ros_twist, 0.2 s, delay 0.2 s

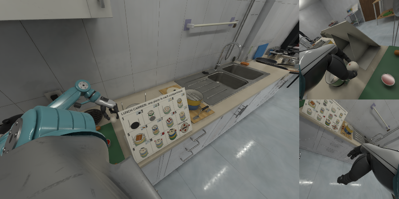R 462 -384 324, 0 0 -100, 57 82 0, 78, tips 15 0 124, 24 93 126, 6 93 126. L 209 503 155, -3 -22 -97, -81 58 -11, 21, tips 15 -21 124, 15 -69 125, 7 -43 68. Base. Head 49 40. Camera 102 64 627, 50 58 -64, 75 -66 0

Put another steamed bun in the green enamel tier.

right_twist: {linear: {x: 0.000, y: 0.000, z: 0.000}, angular: {x: 0.00, y: 0.00, z: 0.00}}
right_gripper: {position: 0.078}
right_thumb: {thumb_x: 0.000, thumb_y: 0.000, thumb_z: 0.000}
right_index: {index_x: 0.000, index_y: 0.000, index_z: 0.000}
right_middle: {middle_x: 0.000, middle_y: 0.000, middle_z: 0.000}
left_twist: {linear: {x: 0.227, y: 0.009, z: 0.078}, angular: {x: 0.01, y: -0.02, z: -0.11}}
left_gripper: {position: 0.006}
left_thumb: {thumb_x: 0.000, thumb_y: 0.000, thumb_z: 0.000}
left_index: {index_x: 0.000, index_y: 0.000, index_z: 0.000}
left_middle: {middle_x: 0.000, middle_y: 0.000, middle_z: 0.000}
cmd_vel: {linear: {x: 0.000, y: 0.000}, angular: {z: 0.00}}
head: {pan: 0.00, tilt: 0.00}
